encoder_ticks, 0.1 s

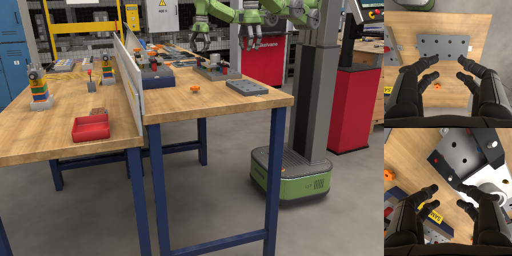R joints -13 14 70 29 128 136 1, 605 -77 1011, 12 0 -99, -77 63 -9, 36, tips 18 -26 147, 18 26 146, -18 26 146, -18 -26 147. L joints 26 16 83 19 70 -159 -46, 528 417 1068, 0 0 -100, -1 100 0, 36, tips 19 26 147, 18 -26 147, -18 -26 147, -18 26 147. Torso joints 732. Base. Camera 1100 1610 1225, -23 -90 -37, -96 26 -4
1895,2209,2846,2378,3502,3592,2059,36,18,-26,147,18,26,146,-18,26,146,-18,-26,147,2347,2226,2987,2261,2841,243,1521,36,19,26,147,18,-26,147,-18,-26,147,-18,26,147,732,0,0,2048

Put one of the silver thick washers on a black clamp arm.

1973,2212,2813,2417,3525,3564,2145,37,18,-26,147,18,26,146,-18,26,146,-18,-26,147,2347,2232,3001,2238,2832,253,1513,36,19,26,147,18,-26,147,-18,-26,147,-18,26,147,728,0,0,2048
